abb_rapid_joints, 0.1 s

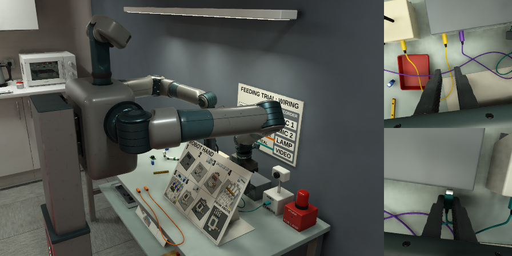R joints 93 15 -125 88 87 -54 74, 647 -73 854, 11 0 -99, 2 -100 0, 16. L joints 84 33 -91 109 78 -86 78, 588 125 983, 11 0 -99, 2 -100 0, 24. Torso joints 783. Base. Camera -251 -1089 1638, 49 80 -34, 86 -51 1
T_ROB_R: MoveAbsJ [92.9,15.3,-125.2,88.1,87.3,-53.9,73.7], vmax, fine, tool0;
T_ROB_R: g_MoveTo 15.9;
T_ROB_L: MoveAbsJ [84.1,32.8,-90.8,109.4,77.6,-86.4,78.1], vmax, fine, tool0;
T_ROB_L: g_MoveTo 24.4;
Set_torso [783.4];
Set_base [0.0,0.0,0.0];

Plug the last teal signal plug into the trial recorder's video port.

T_ROB_R: MoveAbsJ [92.9,15.3,-125.1,87.7,87.5,-53.9,73.3], vmax, fine, tool0;
T_ROB_R: g_MoveTo 0.0;
Set_base [0.2,0.0,0.0];
